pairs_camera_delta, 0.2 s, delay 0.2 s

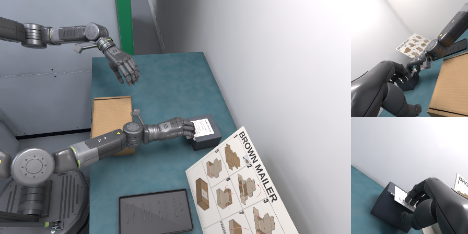R 42 55 897, 60 32 74, 75 -54 -37, 22, tips 15 28 125, 21 65 125, 4 65 125, -12 66 121, -27 68 109. L -198 -141 906, 29 83 47, -64 -19 74, 60, tips 15 -9 124, 21 -84 125, 4 -84 125, -12 -84 122, -28 -87 109. Base. Camera 1671, 9 -61 -79

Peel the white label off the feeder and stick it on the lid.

R: position x=-1 y=+1 z=+0 thumb thumb_x=+0 thumb_y=+0 thumb_z=+0 middle middle_x=+0 middle_y=+0 middle_z=+0 ring ring_x=+0 ring_y=+0 ring_z=+0 little little_x=+0 little_y=+0 little_z=+0 | L: position x=+0 y=+0 z=+0 grip=+1 thumb thumb_x=+0 thumb_y=+0 thumb_z=+0 index index_x=+0 index_y=+0 index_z=+0 middle middle_x=+0 middle_y=+0 middle_z=+0 ring ring_x=+0 ring_y=+0 ring_z=+0 little little_x=+0 little_y=+1 little_z=+0 | base forward=+0 left=+0 turn_left=+0.0
